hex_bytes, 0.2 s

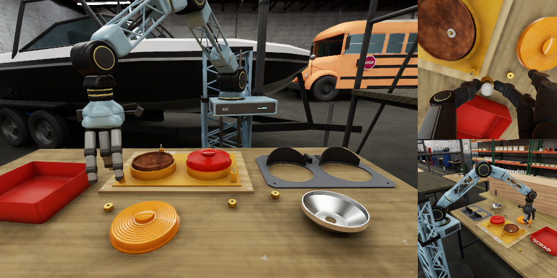R -285 244 558, 0 100 0, 25 0 -97, 23, tips 0 -25 175, 30 94 176, 0 21 177, -30 94 176. Base. Camera 341, 0 31 95, 100 1 0

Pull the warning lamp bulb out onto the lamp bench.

6929648F4800803847F28800800800800800800800800800800800800800800800
